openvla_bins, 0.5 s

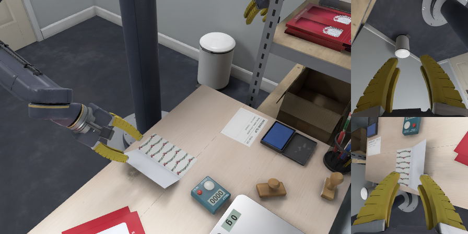R -123 79 779, 63 46 63, -54 84 -8, 47. L 327 -404 1178, -14 25 96, -96 19 -19, 53. Camera 1434, 0 -70 -71

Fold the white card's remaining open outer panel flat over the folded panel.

116 144 126 132 131 125 107 126 129 155 137 126 128 120
